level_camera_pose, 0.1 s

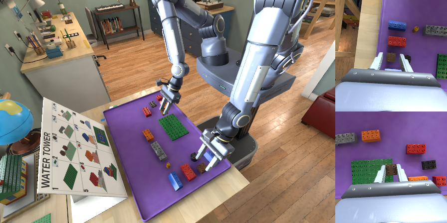R -58 559 607, -42 88 -24, -50 0 87, 30. L 100 562 307, -42 87 -24, -51 0 86, 47. Base. Camera 625, -5 69 73, 100 7 0
R485640402458588476450500587030 L525641327458587476449500586047 B500500500

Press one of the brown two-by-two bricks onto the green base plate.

R492641392458588477452499588019
